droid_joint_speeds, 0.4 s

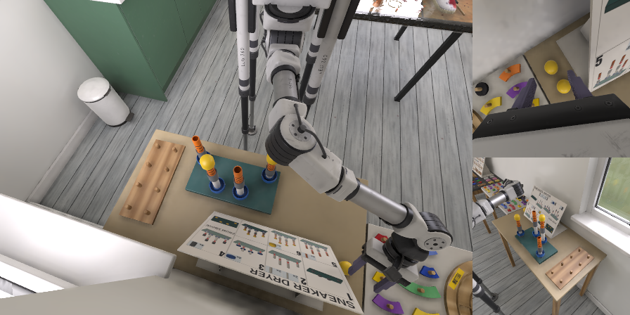R joints -2 95 -109 76 -115 82 108, 836 317 108, 52 -24 -82, -42 -91 0, 62. Torso joints 670. Base. Camera 853 -4 815, -41 -13 -90, -19 98 -6

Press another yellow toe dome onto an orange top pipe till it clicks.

[-0.05, -0.07, -0.04, -0.08, -0.03, -0.03, 0.02, 0.43, 0.000, 0.000, 0.000, 0.000]
